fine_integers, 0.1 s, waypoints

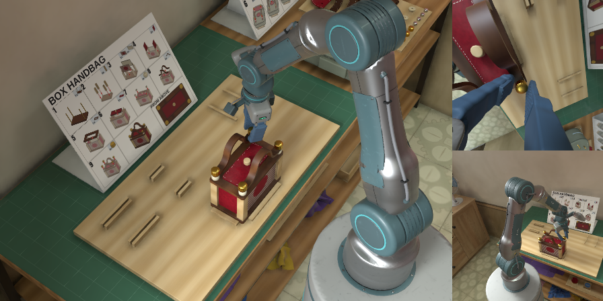R 488 -75 164, 14 -8 -99, 86 -48 17, 26. Camera -260 774 1404, 45 -46 -76, -71 -70 0
48789,-7495,16396,25805,15208,1242,2586

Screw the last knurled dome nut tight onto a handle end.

48993,-6776,16913,20144,22574,1811,2586
